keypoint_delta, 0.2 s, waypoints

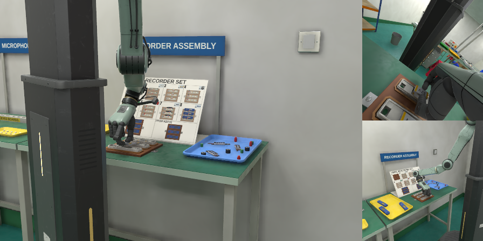R -223 369 1363, -1 100 -4, -41 -4 -91, 6, tips 22 38 128, 24 72 130, 8 54 78, -13 51 69. Base. Camera 399, 0 19 98, 100 -1 0

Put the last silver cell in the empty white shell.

R501502500497500495501500506t500503499i500498499m500500500r500500500 B500500500
